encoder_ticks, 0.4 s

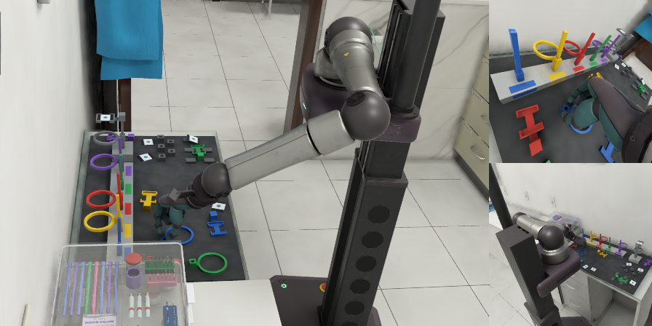R joints -87 94 -54 91 56 24 78, 480 269 841, 15 14 -98, 67 -74 0, 12, tips 15 28 124, 15 66 125, 6 43 74, -10 40 66, -21 39 60. Torso joints 854. Base. Camera 403 1453 1812, -7 -84 -54, -100 2 9
1057,3120,1429,3086,2680,2321,2930,12,15,28,124,15,66,125,6,43,74,-10,40,66,-21,39,60,854,0,0,2048

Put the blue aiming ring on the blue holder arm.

1061,3146,1435,3062,2683,2318,2949,3,15,33,124,15,59,125,6,43,74,-10,40,66,-21,39,60,854,0,0,2048
